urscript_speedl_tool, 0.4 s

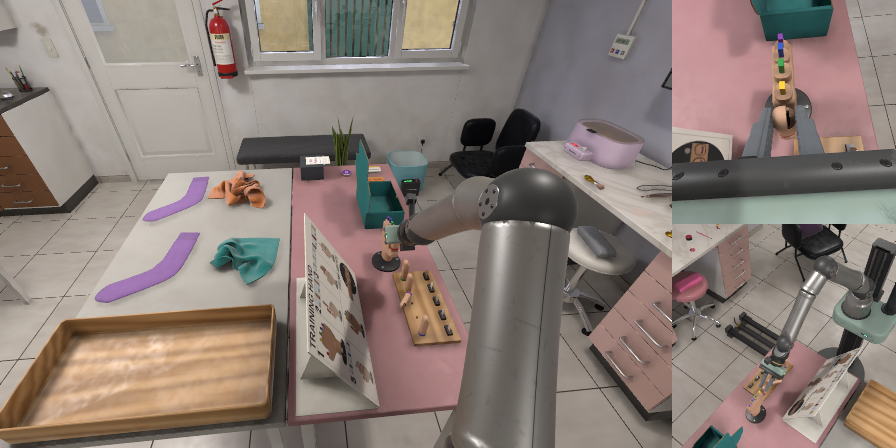R 181 623 732, -8 71 70, 99 1 11, 22. Camera 794, 0 62 79, 100 0 0

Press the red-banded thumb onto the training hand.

speedl(in_tool([-0.017, 0.000, 0.017, 0.00, 0.00, 0.00]), a=5)
rq_move(255)
